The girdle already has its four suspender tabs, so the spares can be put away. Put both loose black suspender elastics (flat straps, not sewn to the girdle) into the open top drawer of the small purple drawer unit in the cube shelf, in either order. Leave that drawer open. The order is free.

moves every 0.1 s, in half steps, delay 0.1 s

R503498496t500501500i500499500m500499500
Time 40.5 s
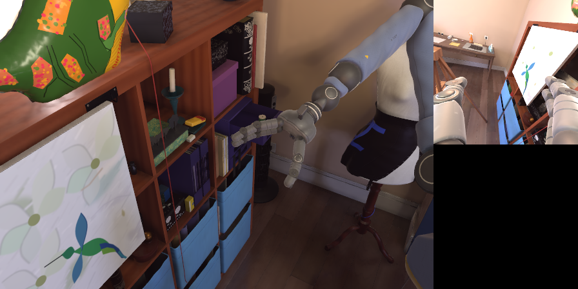C538 R527650430428530437430476567153t500408677i515590678m485590678e668598554

R494506497503504496500t500502501e501470480
R484520498505510491500t500508503i500494502m500494502e494424447
R475534492510516485500t500504500i500496500m500496500e470422445
R467548491513522482500t500503499i500496500m500496500e440450465
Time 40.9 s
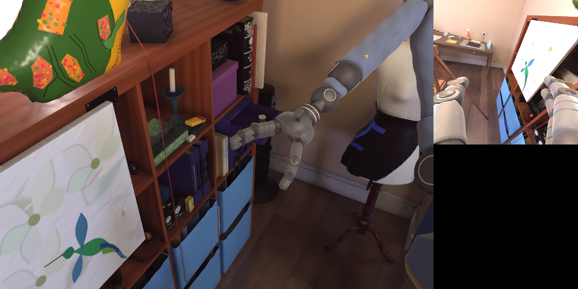C538 R524653430427535441432477570152t500413678i515587679m485587679e667590549

R460554494511526479500t500507498i500492499m500492499e421472476
R458556498511526477500t500504501i500497501m500497501e411472471
R458554496512526475500t500503499i500497499m500497499e411452449
R461552492510526475500t500508499i500492499m500492499e414432423
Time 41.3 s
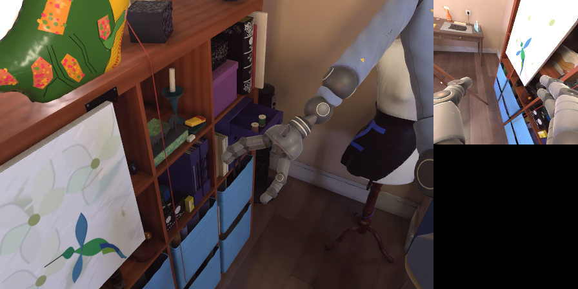C538 R515666429425551458442480579140t500419678i515581679m485581679e651580540

R463554491510528475500t500503501i500497500m500497500e408442424
R461554492508528475500t500501499i500499499m500499499e395470442
R460558498506528475500t500507499i500492499m500492499e387494457
R463560505505530477500t500509499i500490500m500490500e388508467
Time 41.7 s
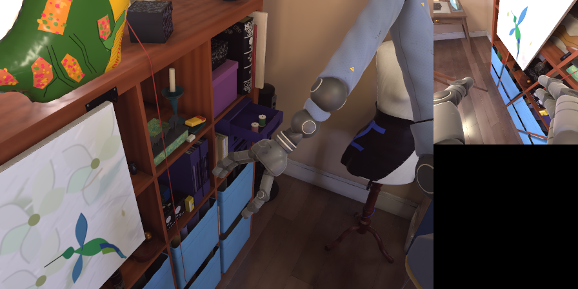C538 R506678428429566476456485588131t500423677i515576678m485576678e631568525

R474562512503532478500t500509500i500488500m500488500e394522476
R485562520501534482500t500507500i500489500m500489500e406534490
R499562534500536488500t500506500i500488500m500489500e417550512
R517564549499536494500t500506500i500495500m500495500e426572538
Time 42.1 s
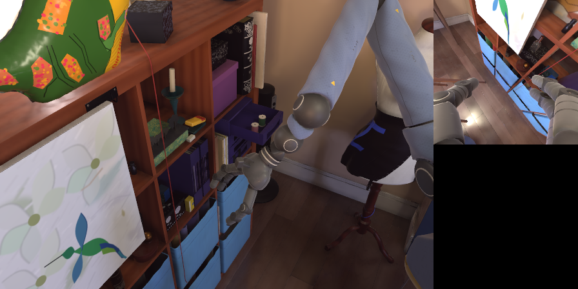C538 R501694434437577495479489597102t500435677i515559678m485559678e605575520

R530564561498538500500t500507500i500495500m500495500e443570542
R537562568498538502500t500508500i500496500m500495500e463542519
R541560567499538504500t500509500i500495500m500495500e473514494
R541558567499540504500t500507500i500495500m500495500e472502484
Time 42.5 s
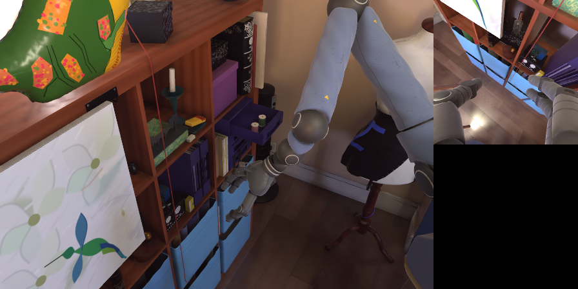C538 R506706446437577508502492600089t500443677i515554678m485554678e598584525

R541562567499540504500t500502500i500495500m500496500e466504483
R540562571499540504500t500501500i500498500m500498500e456532500
R540562573499538504500t500504500i500495500m500495500e451540503
R540564573499538504500i500495500m500495500e451528489
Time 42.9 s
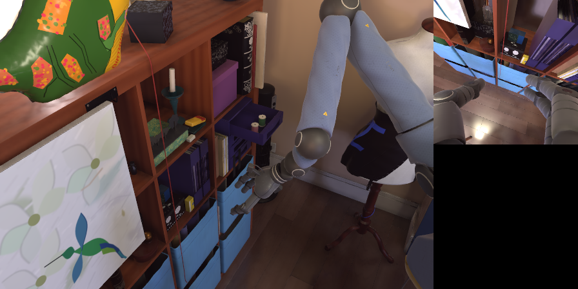C538 R515721464440576526533494594079t500448677i515549678m485550678e589588523

R535552562501534504500t500505500i500495500m500495500
R528536543501526504500t500505500i500496500m500495500e464498467
R521522525502518502500t500505500i500497500e478464440
R517518521502514500500t500506499i500495499m500495499e486432405
